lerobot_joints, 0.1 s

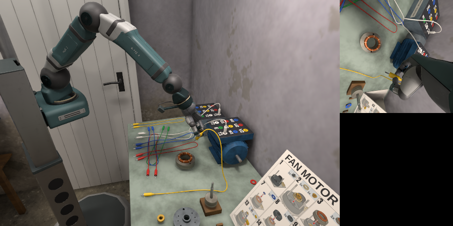R joints 57 41 94 10 -95, 387 -560 189, -23 -74 -63, 82 20 -54, 0, tips 18 37 105, 19 58 108, 7 45 63. Torso joints 754. Base. Camera -112 -967 657, 56 67 -49, 75 -66 -3
{"j1.pos": 56.6, "j2.pos": 41.3, "j3.pos": 94.2, "j4.pos": 10.5, "j5.pos": -95.0, "grip.pos": 0, "thumb_x.pos": 17.8, "thumb_y.pos": 36.8, "thumb_z.pos": 105.5, "index_x.pos": 19.2, "index_y.pos": 57.9, "index_z.pos": 107.5, "middle_x.pos": 6.8, "middle_y.pos": 44.8, "middle_z.pos": 63.1, "t1.pos": 754.3, "forward.pos": 0.0, "left.pos": 0.0, "turn_left.pos": 0.0}

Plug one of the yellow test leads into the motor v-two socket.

{"j1.pos": 54.8, "j2.pos": 41.4, "j3.pos": 93.4, "j4.pos": 2.0, "j5.pos": -90.5, "grip.pos": 0, "thumb_x.pos": 19.6, "thumb_y.pos": 52.3, "thumb_z.pos": 96.3, "index_x.pos": 21.4, "index_y.pos": 42.6, "index_z.pos": 97.9, "middle_x.pos": 6.8, "middle_y.pos": 44.9, "middle_z.pos": 63.1, "t1.pos": 754.3, "forward.pos": 0.0, "left.pos": 0.0, "turn_left.pos": 0.0}
